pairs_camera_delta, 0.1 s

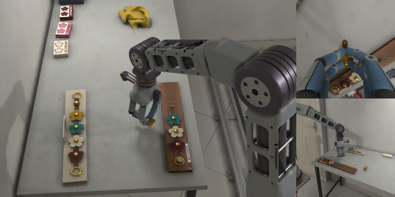R -15 52 1216, -5 67 74, 59 -58 57, 0, tips 18 -6 146, 18 7 146, -18 12 147, -18 -11 147. Base. Camera 978, 1 -69 -72

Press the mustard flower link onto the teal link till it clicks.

position x=+39 y=-28 z=+28 rotation rx=+0.4 ry=+15.2 rz=+15.2 thumb thumb_x=+0 thumb_y=+2 thumb_z=-1 index index_x=+0 index_y=-4 index_z=-1 middle middle_x=+0 middle_y=-6 middle_z=-2 ring ring_x=+0 ring_y=+6 ring_z=-2 | base forward=+0 left=+0 turn_left=+0.0
